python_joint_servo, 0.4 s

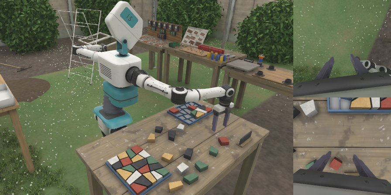R joints 73 83 -72 66 -92 90 77, 384 -654 73, 0 0 -100, 100 -8 0, 91. L joints 80 115 -87 101 -87 83 15, 222 625 70, 1 0 -100, 49 -87 0, 68. Torso joints 368. Base. Camera -665 -1284 873, 53 71 -47, 81 -59 1
right.servo_j([1.269, 1.457, -1.257, 1.159, -1.603, 1.571, 1.349])
right.gripper.move(0.091)
left.servo_j([1.404, 2.013, -1.526, 1.760, -1.521, 1.447, 0.256])
left.gripper.move(0.068)
torso.move(0.368)
base.move(0.000, 0.000, 0.000)

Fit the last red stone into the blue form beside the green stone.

right.servo_j([1.263, 1.434, -1.236, 0.904, -1.625, 1.570, 1.569])
